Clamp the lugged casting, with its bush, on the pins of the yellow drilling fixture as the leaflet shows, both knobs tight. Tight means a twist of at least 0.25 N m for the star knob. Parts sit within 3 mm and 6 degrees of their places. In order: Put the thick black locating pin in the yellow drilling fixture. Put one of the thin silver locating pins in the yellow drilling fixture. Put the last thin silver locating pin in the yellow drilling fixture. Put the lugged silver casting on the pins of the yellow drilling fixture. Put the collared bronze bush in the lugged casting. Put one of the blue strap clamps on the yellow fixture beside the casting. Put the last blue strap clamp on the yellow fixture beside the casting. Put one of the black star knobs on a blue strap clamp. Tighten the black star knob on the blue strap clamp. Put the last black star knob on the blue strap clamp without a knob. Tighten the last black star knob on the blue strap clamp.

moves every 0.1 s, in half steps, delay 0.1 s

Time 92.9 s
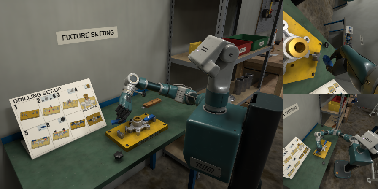C524 R472639476446581479536500407009t516532624i515567625m506545563r490543556l478542551e561623518

R531518505500450500500
R518522501502470499500
R509520498500486497500
hold
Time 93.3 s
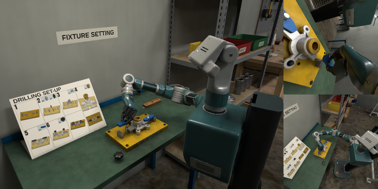C524 R479642477455581462565500424009t516532624i515567625m506545563r490543556l478542551e557623517

hold
hold
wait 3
R500500497
hold
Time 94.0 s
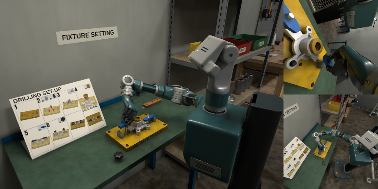C524 R479643477457581461567499426009t516532624i515567625m506545563r490543556l478542551e557623516

hold
hold
R499502496503500500500
R498508494506500501500
R499512496
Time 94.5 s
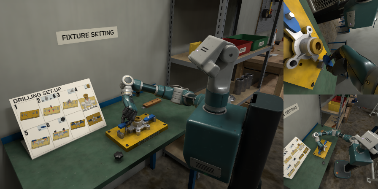C524 R479644477457582461567500426009t516532624i515567625m506545563r490543556l478542551e557623516

R500512497
R502514499501500502500
R500516497
R502520496
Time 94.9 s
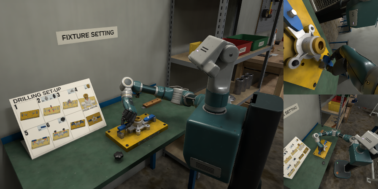C524 R479647477457582463567502426009t516532624i515567625m506545563r490543556l478542551e557624516

R500520497t500514496r500501500
R502518499
R502514499
hold
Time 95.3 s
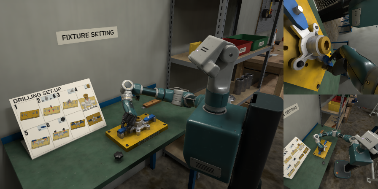C524 R479651477456582463567502426009t515532624i515567625m506545563r490543556l478542551e558626515

R500502497
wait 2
Rt501514495i502489497
Rt500509498i502492499m500499504
Rt500492502i501506502m499498521r500499501
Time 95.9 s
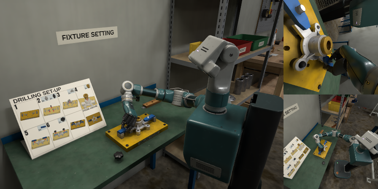C524 R479652477456582463567502426009t515532624i515568625m506545563r490543556l478542551e558627515

Rt500476503i503522503m498515550r499500503l501499502
Rt498463500i507535499m498547557r500499504
Rt501467498m499563539r500498507l500498504
Rt501478497i505516497m501550515r500499504l501498507
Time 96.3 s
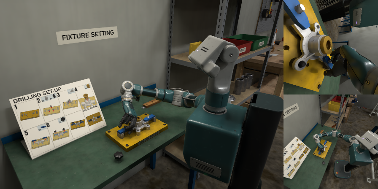C524 R479652477456582463567502426063t514504626i520595627m504569621r490542559l479541553e558627515

Rt501489497i502506498m502523500l500499506
Ri501503499m502507499r500500502
Rl500500501
Rt500499500
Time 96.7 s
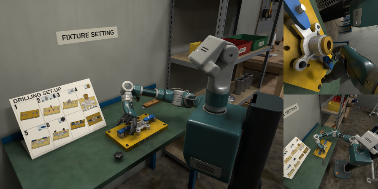C524 R479653477456582463567502426096t515488623i524606624m506606625r490541564l478539559e558627515

Rr500499501
Rr500499501
hold
R500498497r500500501
R500490497
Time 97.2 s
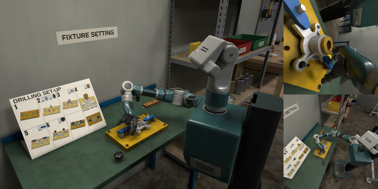C524 R479653477456582463567502426096t515488623i524606624m507606625r490540565l479539559e558627515

R501478494500502500500
R500458490500506497500
R500446480502512493500t500502501i500493502m500497500e492472506
R496450458508526484500t500508501i500487501m500492500
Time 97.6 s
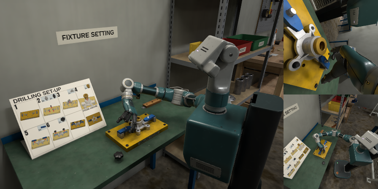C524 R479647476456583464565501424096t515488623i524606624m507606625r490540566l479539559e557626516

R494464438511542477500t500511501i500485501m500488500
R491480427511550474500t500512501i500489500m500488500
R491494427511550474500t500512500i500490500m500488500
R491502427510550473500t500511500i500495500m500490500
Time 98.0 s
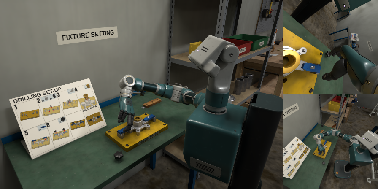C524 R477641464462591483539499408076t515500625i524589626m507593625r490540566l479539559e555620516

R491506427507550472500t500505500i500496500m500495500
R492508429504550472500t500501500i500499500m500499500
R491512430500552470500t500505500i500496500m500498500r500500499
R489520431496552471500t500501500i500499500r500500501e471492487
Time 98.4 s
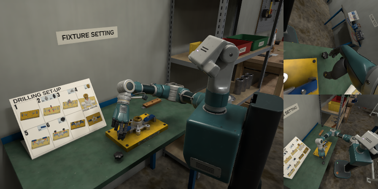C524 R476642450479598499504500400062t515507625i523584626m506586625r490540566l479539559e548618514

R489528434495550474500t500504500i500498500m500497500r500500499
R491538444498542477500t500499500i500501500m500499500r500500501
R495546456499532481500
R498540474497518490500t500499500
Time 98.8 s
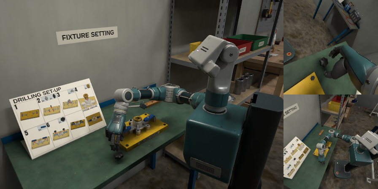C524 R474649438497600501471500404058t515510625i523583626m506583625r490540566l479539559e542617511

R499528488498508497500
R500512497500502500500
R500504497
hold
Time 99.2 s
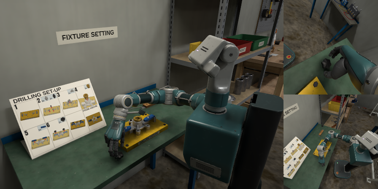C524 R474654436501600500465500406058t515510625i523583626m506583625r490540567l479539559e541620509

hold
R502504496
R501510494501500502500
R501520494
R501526494t500503500i500498500m500498500
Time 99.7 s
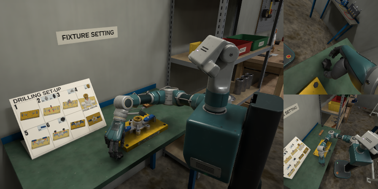C524 R474656436500600500465500406058t515510625i523583626m506583625r490540567l479539559e541620509

R502522496t500505500r500500499
R502514496t500502500
R500508497t500505500i500497500m500497500
Rt500499500i500499500m500499500
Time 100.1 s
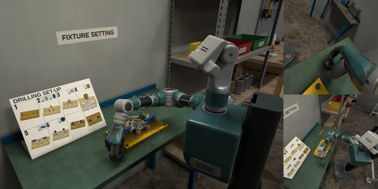C524 R474660435500600500465500406053t515513625i523581626m506581625r490540566l479539559e541623509

Rt500499500
Rt500502500i500497500m500497500
Rt500504500i500495500m500495500
Rt500505500i500495500m500495500
Rt500504500i500495500m500495500
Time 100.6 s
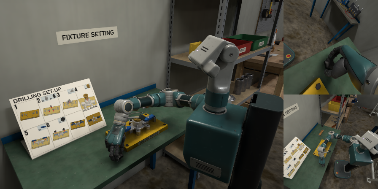C524 R474660435500600500465500406046t515516625i523577626m506577625r490540566l479539559e541623509

Rt500504500i500495500m500495500
Rt500504500i500495500m500495500
Rt499500500i500494500m500500499
Rt500504499i500498499m500498499
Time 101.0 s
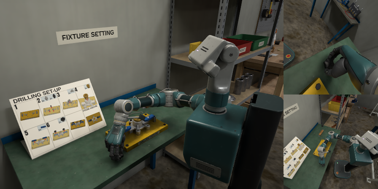C524 R474660435500600500465500406039t515518625i524572626m506573626r490540566l479539559e541623509

Rt501512498i500496499m500495498r500500498l500500498
Rt502519496i499494498m500492498r500500497l501500497
Rt501514498i499494499m500494499r500500497
Ri499493499m500492499r500500497l501501497
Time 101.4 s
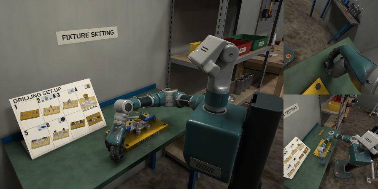C524 R474660435500600500465500406037t515520624i524571625m506573625r490540564l479539557e541623509

R500498497t501514497m500492498r500500497
R500492497r500500497l500500498
R500486497t501515497i499493498r500500497l500500498
R502478496l500500498
